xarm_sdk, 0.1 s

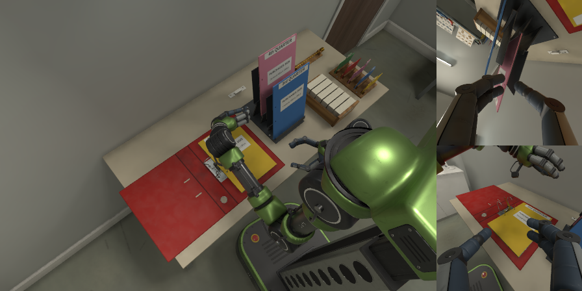R 288 12 980, 53 73 -43, 84 -53 14, 59, tips 0 -39 145, 12 37 147, -12 37 146. L 525 100 1021, 30 -91 -28, 77 40 -49, 16, tips 0 17 145, 12 -15 146, -12 -16 146. Base. Camera 56 538 1922, 38 -28 -88, -50 -86 5
right.set_servo_cartesian([287.8, 12.4, 979.6, 162.1, -63.1, 74.0])
right.set_gripper_position(400)
right.move_thumb(0.0, -39.0, 145.3)
right.move_index(11.5, 37.4, 146.8)
right.move_middle(-11.5, 37.5, 146.4)
left.set_servo_cartesian([524.6, 100.1, 1020.7, -119.7, 55.8, 172.9])
left.set_gripper_position(105)
left.move_thumb(0.0, 17.1, 145.4)
left.move_index(11.5, -15.5, 146.5)
left.move_middle(-11.5, -15.8, 146.3)
base.move(0.0, 0.0, 0.0)

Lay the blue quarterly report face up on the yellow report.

right.set_servo_cartesian([287.8, 12.4, 979.5, 162.1, -63.1, 74.0])
right.set_gripper_position(405)
right.move_thumb(0.0, -39.7, 145.1)
right.move_index(11.5, 37.1, 146.6)
right.move_middle(-11.5, 37.4, 146.4)
left.set_servo_cartesian([512.7, 62.9, 1051.4, -115.5, 66.6, 173.5])
left.set_gripper_position(108)
left.move_thumb(0.0, 16.7, 145.7)
left.move_index(11.5, -15.8, 146.6)
left.move_middle(-11.5, -16.0, 146.3)
base.move(0.1, 0.1, 0.0)
